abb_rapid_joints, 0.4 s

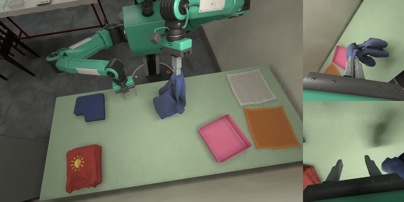R joints 107 49 -87 115 -82 87 -123, 542 -184 238, 23 13 -96, -19 98 9, 59. L joints 135 20 -94 81 103 -94 -4, 608 54 502, 51 2 -86, -78 -42 -47, 2. Torso joints 481. Base. Camera 916 -61 947, -41 0 -91, 14 99 -6
T_ROB_R: MoveAbsJ [107.3,49.1,-87.0,115.1,-82.4,87.4,-123.2], vmax, fine, tool0;
T_ROB_R: g_MoveTo 59.0;
T_ROB_L: MoveAbsJ [135.1,19.6,-93.8,80.7,102.7,-94.0,-4.0], vmax, fine, tool0;
T_ROB_L: g_MoveTo 2.4;
Set_torso [480.9];
Set_base [0.0,0.0,0.0];

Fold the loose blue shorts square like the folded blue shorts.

T_ROB_R: MoveAbsJ [104.9,52.9,-85.7,114.4,-80.7,85.1,-132.5], vmax, fine, tool0;
T_ROB_L: MoveAbsJ [134.3,18.5,-94.4,81.4,103.2,-93.4,10.8], vmax, fine, tool0;
T_ROB_L: g_MoveTo 2.0;
